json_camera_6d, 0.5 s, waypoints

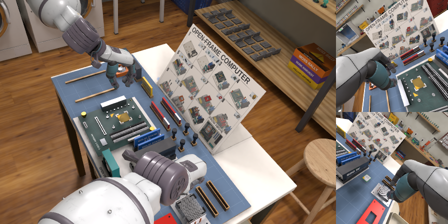R 39 205 818, -7 66 75, 73 -48 49, 10, tips 21 36 154, 24 79 154, 9 54 93. L -170 -109 1118, -8 66 74, -84 36 -41, 19, tips 22 -37 154, 34 -77 155, 9 -77 155. Camera 926, 8 -66 -75
{"right": {"position": [0.039, 0.205, 0.818], "rotation": [-0.679, -0.579, 0.452, 0.731, -0.477, 0.489], "gripper": 0.010, "thumb": [0.021, 0.036, 0.154], "index": [0.024, 0.079, 0.154], "middle": [0.009, 0.054, 0.093]}, "left": {"position": [-0.170, -0.109, 1.118], "rotation": [0.539, 0.657, -0.527, -0.838, 0.359, -0.411], "gripper": 0.019, "thumb": [0.022, -0.037, 0.154], "index": [0.034, -0.077, 0.155], "middle": [0.009, -0.077, 0.155]}}

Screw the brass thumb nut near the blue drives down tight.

{"right": {"position": [0.040, 0.208, 0.816], "rotation": [-0.678, -0.583, 0.448, 0.731, -0.472, 0.492], "gripper": 0.009, "thumb": [0.021, 0.036, 0.154], "index": [0.023, 0.078, 0.155], "middle": [0.009, 0.054, 0.092]}, "left": {"position": [-0.057, 0.016, 1.069], "rotation": [0.818, 0.472, -0.329, -0.569, 0.583, -0.579], "gripper": 0.017, "thumb": [0.022, -0.039, 0.154], "index": [0.034, -0.076, 0.155], "middle": [0.009, -0.076, 0.154]}}
